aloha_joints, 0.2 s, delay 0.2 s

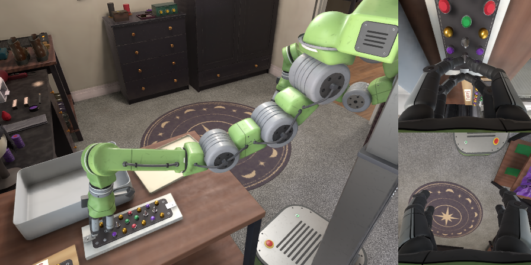R joints -11 -53 92 79 105 165 26, 360 -145 61, 0 0 -100, 0 100 0, 126, tips 18 -74 147, 18 74 147, -18 74 147, -18 -74 147. L joints 66 42 18 47 141 112 63, 333 786 45, 7 26 -96, -97 25 -1, 0, tips 17 7 145, 18 -9 144, -18 -4 145, -18 5 145. Torso joints 621. Base. Camera -209 836 705, 63 -51 -59, -65 -76 -4
[1.150, 0.729, 0.320, 0.818, 2.463, 1.957, 1.099, 0.00, 0.017, 0.007, 0.145, 0.018, -0.009, 0.144, -0.018, -0.004, 0.145, -0.018, 0.005, 0.145, -0.197, -0.925, 1.613, 1.380, 1.829, 2.878, 0.455, 1.00, 0.018, -0.074, 0.147, 0.018, 0.074, 0.147, -0.018, 0.074, 0.147, -0.018, -0.074, 0.147, 0.621, 0.000, 0.000, 0.000]

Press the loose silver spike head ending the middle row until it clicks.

[1.147, 0.702, 0.364, 0.843, 2.420, 2.025, 1.063, 0.00, 0.018, -0.001, 0.141, 0.018, 0.005, 0.140, -0.018, 0.008, 0.140, -0.018, -0.007, 0.140, -0.192, -0.930, 1.620, 1.378, 1.830, 2.880, 0.451, 1.00, 0.018, -0.074, 0.147, 0.018, 0.074, 0.147, -0.018, 0.074, 0.147, -0.018, -0.074, 0.147, 0.620, 0.000, 0.000, 0.000]
